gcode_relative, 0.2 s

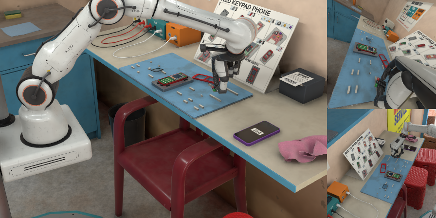R 666 -119 55, -5 0 -100, 36 93 -2, 14, tips 24 41 155, 24 92 157, 9 62 95, -14 59 84, -31 57 76. Base. Camera -131 -1332 791, 37 79 -49, 90 -44 -2

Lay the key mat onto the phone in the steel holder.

G91 G1 X-5.0 Y10.7 Z3.0 A-0.2 B-0.2 C-8.0 S0.0
